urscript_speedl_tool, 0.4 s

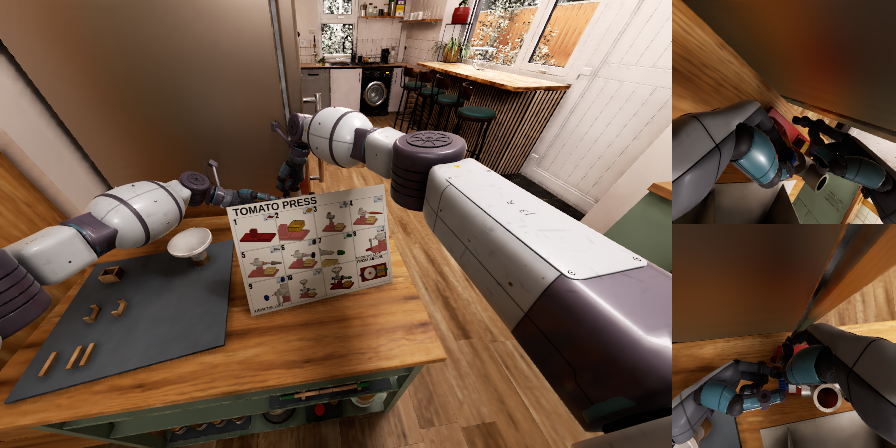R -205 455 680, -51 64 -58, 20 74 64, 0, tips 44 96 117, 41 136 150, 8 50 80. L -222 471 664, 100 2 0, 2 -90 -44, 10, tips 21 -36 153, 23 -79 154, 9 -54 83. Base. Head -10 41. Camera 594, 0 65 76, 100 0 0

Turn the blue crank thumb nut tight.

speedl(in_tool([0.000, 0.000, 0.000, 0.00, 0.00, 0.00]), a=5) # right
rq_move(255) # right
set_thumb([0.000, 0.000, 0.000]) # right
set_index([0.000, 0.000, 0.000]) # right
set_middle([0.000, 0.000, 0.000]) # right
speedl(in_tool([0.003, 0.000, 0.000, 0.06, -0.23, 0.62]), a=5) # left
rq_move(255) # left
set_thumb([0.000, 0.000, 0.000]) # left
set_index([0.000, 0.000, 0.000]) # left
set_middle([0.000, -0.003, -0.007]) # left
set_base([0.000, 0.000, 0.000])
set_head([0.00, 0.00])
